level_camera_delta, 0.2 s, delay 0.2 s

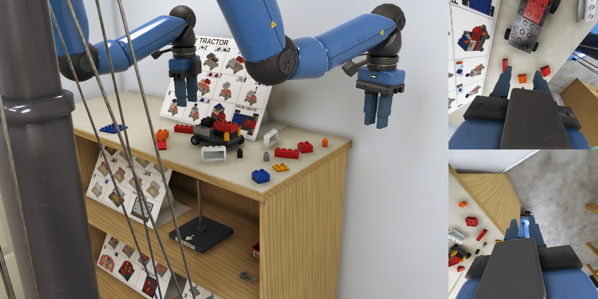R 344 327 999, 0 100 0, 56 0 -83, 24. L -117 334 1262, 0 100 0, -47 0 -89, 47. Base. Camera 458, -1 36 93, 100 3 0

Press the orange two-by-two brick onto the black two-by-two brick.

R500500500500500500500 L423552526500470501500 B500500500
